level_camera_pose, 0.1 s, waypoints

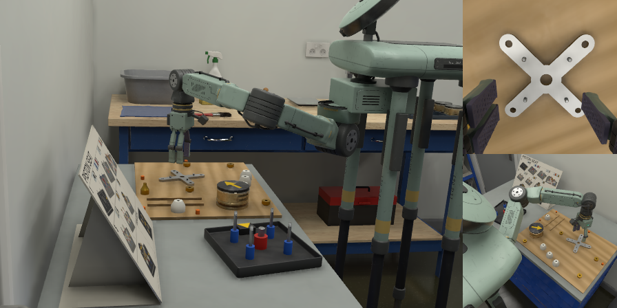R -137 474 1762, 1 100 0, 29 0 96, 82. Base. Camera 1415, 1 25 97, 100 -5 0
R466619690501600500529500596082 B500500500

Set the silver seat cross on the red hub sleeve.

R465622691500600500529500596082
